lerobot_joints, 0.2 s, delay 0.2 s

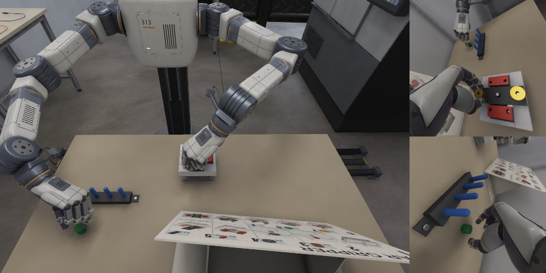R joints 77 28 -77 49 111 -49 -97, 777 -177 41, 57 0 -82, 0 100 0, 24, tips 15 20 125, 15 73 126, 6 44 74, -10 40 66, -21 39 60. L joints 86 42 -85 83 102 -58 -26, 623 143 95, -1 0 -100, -46 89 0, 17, tips 15 -30 124, 24 -61 126, 6 -62 125, -10 -42 57, -22 -41 51. Torso joints 620. Camera 980 152 607, -67 2 -74, 2 100 1
{"right_j1.pos": 76.6, "right_j2.pos": 28.4, "right_j3.pos": -77.4, "right_j4.pos": 48.7, "right_j5.pos": 111.3, "right_j6.pos": -48.5, "right_j7.pos": -96.9, "right_grip.pos": 25, "right_thumb_x.pos": 14.8, "right_thumb_y.pos": 19.8, "right_thumb_z.pos": 124.6, "right_index_x.pos": 15.1, "right_index_y.pos": 73.1, "right_index_z.pos": 125.8, "right_middle_x.pos": 6.3, "right_middle_y.pos": 43.7, "right_middle_z.pos": 74.5, "right_ring_x.pos": -9.8, "right_ring_y.pos": 40.2, "right_ring_z.pos": 65.9, "right_little_x.pos": -21.4, "right_little_y.pos": 39.0, "right_little_z.pos": 59.6, "left_j1.pos": 85.8, "left_j2.pos": 42.1, "left_j3.pos": -85.1, "left_j4.pos": 83.4, "left_j5.pos": 101.9, "left_j6.pos": -57.9, "left_j7.pos": -25.6, "left_grip.pos": 17, "left_thumb_x.pos": 15.0, "left_thumb_y.pos": -30.1, "left_thumb_z.pos": 124.1, "left_index_x.pos": 24.0, "left_index_y.pos": -61.4, "left_index_z.pos": 126.0, "left_middle_x.pos": 5.5, "left_middle_y.pos": -62.2, "left_middle_z.pos": 125.1, "left_ring_x.pos": -9.7, "left_ring_y.pos": -41.8, "left_ring_z.pos": 56.7, "left_little_x.pos": -21.5, "left_little_y.pos": -41.5, "left_little_z.pos": 51.3, "t1.pos": 619.5}

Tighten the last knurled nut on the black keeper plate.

{"right_j1.pos": 76.4, "right_j2.pos": 28.6, "right_j3.pos": -77.5, "right_j4.pos": 49.1, "right_j5.pos": 111.2, "right_j6.pos": -48.2, "right_j7.pos": -96.8, "right_grip.pos": 25, "right_thumb_x.pos": 14.5, "right_thumb_y.pos": 20.3, "right_thumb_z.pos": 124.9, "right_index_x.pos": 14.9, "right_index_y.pos": 73.3, "right_index_z.pos": 125.8, "right_middle_x.pos": 6.3, "right_middle_y.pos": 43.7, "right_middle_z.pos": 74.8, "right_ring_x.pos": -9.9, "right_ring_y.pos": 39.6, "right_ring_z.pos": 66.0, "right_little_x.pos": -21.7, "right_little_y.pos": 39.0, "right_little_z.pos": 59.7, "left_j1.pos": 80.3, "left_j2.pos": 33.9, "left_j3.pos": -73.9, "left_j4.pos": 67.5, "left_j5.pos": 110.8, "left_j6.pos": -78.2, "left_j7.pos": -61.4, "left_grip.pos": 3, "left_thumb_x.pos": 14.1, "left_thumb_y.pos": -30.2, "left_thumb_z.pos": 124.1, "left_index_x.pos": 24.0, "left_index_y.pos": -60.4, "left_index_z.pos": 126.0, "left_middle_x.pos": 5.5, "left_middle_y.pos": -61.1, "left_middle_z.pos": 125.1, "left_ring_x.pos": -9.3, "left_ring_y.pos": -42.2, "left_ring_z.pos": 56.3, "left_little_x.pos": -21.2, "left_little_y.pos": -41.5, "left_little_z.pos": 51.6, "t1.pos": 621.8}
